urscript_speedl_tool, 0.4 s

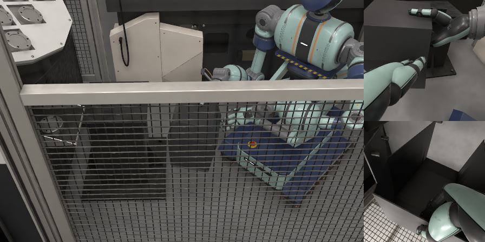R 71 1190 1319, -36 -36 -86, -15 93 -32, 0, tips 16 40 124, 21 53 126, 5 55 126, -11 54 121. L 263 1271 1325, 15 83 54, 96 -25 12, 29, tips 55 -104 75, 27 -142 98, 4 -153 102, -18 -145 97. Camera 1793, -1 70 72, 100 1 0

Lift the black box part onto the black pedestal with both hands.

speedl(in_tool([0.074, -0.179, 0.096, -0.01, 0.23, -0.09]), a=5) # right
rq_move(255) # right
set_thumb([0.000, 0.000, 0.000]) # right
set_index([0.000, 0.000, 0.000]) # right
set_middle([0.000, 0.000, 0.000]) # right
set_ring([0.000, 0.000, 0.000]) # right
speedl(in_tool([0.085, -0.038, -0.157, 0.25, -0.03, 0.22]), a=5) # left
rq_move(165) # left
set_thumb([0.000, 0.000, 0.000]) # left
set_index([0.001, -0.008, -0.012]) # left
set_middle([0.000, 0.000, 0.000]) # left
set_ring([0.000, 0.000, 0.000]) # left
